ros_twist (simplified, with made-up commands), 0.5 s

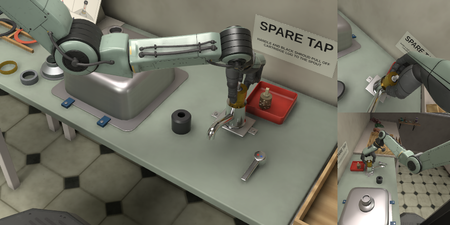R 542 -429 124, 0 0 -100, 99 17 0, 41, tips 19 24 149, 31 83 150, 8 83 150, -14 51 68. Camera -339 -881 974, 57 45 -69, 61 -79 -1

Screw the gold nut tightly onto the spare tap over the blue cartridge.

twist: {linear: {x: -0.001, y: -0.001, z: 0.000}, angular: {x: -0.01, y: 0.00, z: -0.79}}
gripper: {position: 0.026}
thumb: {thumb_x: 0.003, thumb_y: 0.001, thumb_z: 0.000}
index: {index_x: 0.000, index_y: 0.000, index_z: 0.000}
middle: {middle_x: 0.000, middle_y: 0.000, middle_z: 0.000}
ring: {ring_x: 0.000, ring_y: 0.002, ring_z: -0.002}
